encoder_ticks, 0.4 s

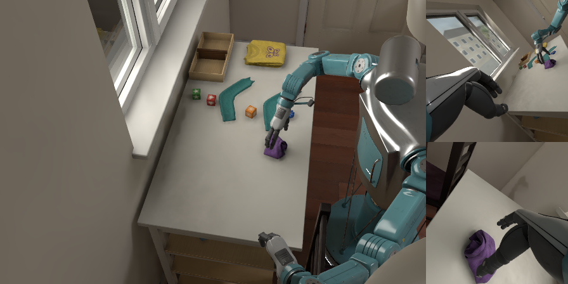R joints 37 55 -29 133 60 -73 9, 438 -191 81, 2 2 -100, 70 72 3, 96, tips 15 -12 123, 21 105 124, 4 106 125. L joints 87 44 -16 44 101 -104 -65, 599 384 300, 17 -47 -87, -30 81 -50, 27, tips 15 -26 124, 21 -67 125, 4 -68 125. Torso joints 206. Base. Camera 758 910 1423, -3 -64 -77, -99 12 -6
2469,2674,1720,3563,2732,1220,2145,96,15,-12,123,21,105,124,4,106,125,3040,2549,1871,2543,3197,861,1304,27,15,-26,124,21,-67,125,4,-68,125,206,0,0,2048

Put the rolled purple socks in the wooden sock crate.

2436,2672,1709,3549,2703,1252,2131,96,15,-13,123,21,106,124,4,107,125,3040,2549,1871,2543,3197,861,1304,27,15,-26,124,21,-67,125,4,-67,125,206,0,0,2048
